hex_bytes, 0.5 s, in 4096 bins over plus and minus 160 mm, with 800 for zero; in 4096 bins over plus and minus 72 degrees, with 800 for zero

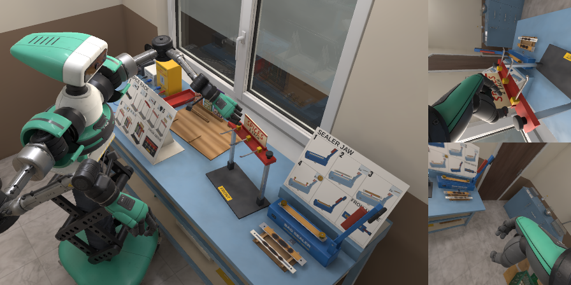R -169 856 605, 0 100 -1, 98 0 -22, 38, tips 15 21 124, 23 73 126, 6 73 125, -10 40 66, -21 39 59. L 137 968 1232, 62 73 29, -45 3 89, 16, tips 15 -25 124, 15 -69 126, 6 -43 71, -10 -41 64, -21 -39 58. Base. Camera 1317, 3 66 75, 100 -4 0

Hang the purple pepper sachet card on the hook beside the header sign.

8008008008008008009BE8008008008008008008008008008008008008008008007F78067FB7FD80C805C0D7F287B81380D76D8148007E68D180080D8157FC80180E800800800
